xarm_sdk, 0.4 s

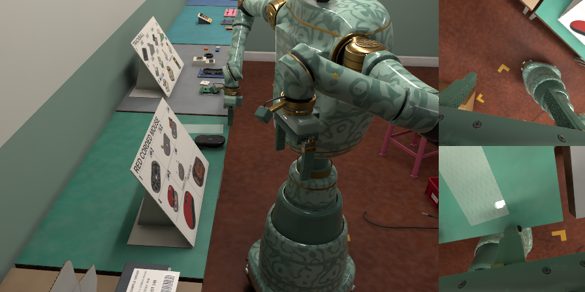R 196 -365 14, 10 17 -98, -47 -86 -19, 0. L 339 443 376, 0 0 -100, 0 -100 0, 110. Base. Camera 724 1137 903, -26 -81 -53, -95 31 -1
right.set_servo_cartesian([195.7, -364.5, 13.5, -168.9, -0.4, -28.4])
right.set_gripper_position(0)
left.set_servo_cartesian([339.1, 442.8, 376.3, 179.8, -0.1, 0.1])
left.set_gripper_position(850)
base.move(0.0, 0.0, 0.0)

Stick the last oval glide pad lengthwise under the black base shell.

right.set_servo_cartesian([190.5, -371.9, 9.3, -169.8, -0.2, -27.6])
left.set_servo_cartesian([338.8, 441.3, 377.0, 179.9, -0.1, 0.1])
